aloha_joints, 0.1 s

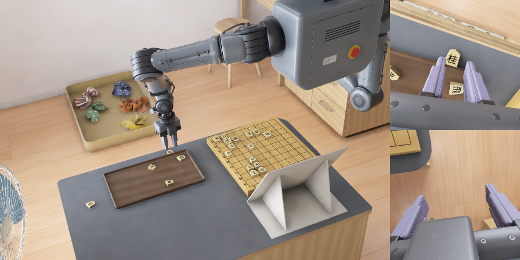R joints -13 -1 -12 130 27 -102 -104, 377 -168 194, 25 21 -95, 97 -3 25, 94. L joints 73 62 -120 93 -46 -9 -59, 380 423 45, 0 -1 -100, 5 -100 1, 31. Torso joints 554. Base. Camera -1150 994 1305, 74 -33 -59, -45 -89 -7
[1.282, 1.088, -2.092, 1.615, -0.797, -0.155, -1.027, 0.32, -0.225, -0.016, -0.212, 2.263, 0.471, -1.775, -1.822, 1.00, 0.554, 0.000, 0.000, 0.000]

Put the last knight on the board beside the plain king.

[1.276, 1.083, -2.099, 1.593, -0.780, -0.152, -1.083, 0.32, -0.224, -0.017, -0.211, 2.263, 0.472, -1.775, -1.823, 1.00, 0.554, 0.000, 0.000, 0.000]
